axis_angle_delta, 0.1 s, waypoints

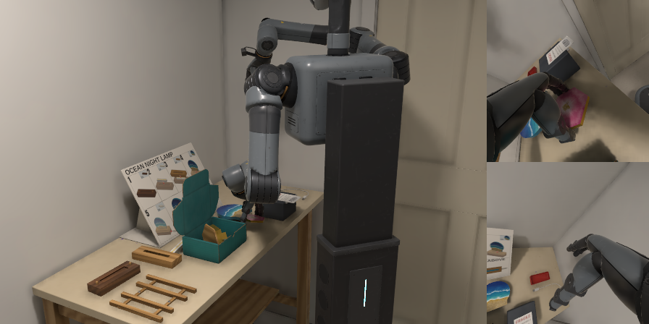R 531 100 492, 0 0 -100, 100 0 0, 96, tips 17 -13 122, 29 106 123, 6 107 125, -13 40 67. L 332 179 40, 0 2 -100, -68 73 1, 76, tips 3 -2 121, 28 -93 126, 6 -96 125, -14 -43 57. Base. Camera -1236 675 762, 92 -27 -29, -29 -96 -2

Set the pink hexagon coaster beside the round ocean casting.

right position: 0.0 -0.1 -0.1; thumb: 0.0 0.0 0.0; ring: 0.0 -0.1 0.1
left position: 0.0 0.0 -2.2; rotation: -0.18 -0.97 0.14 0.2; gripper: 6.1; thumb: 0.5 -2.5 0.0; index: 0.0 1.3 0.1; middle: 0.2 1.7 -0.1; ring: 0.0 0.0 0.0
base: 0.0 0.0 0.0
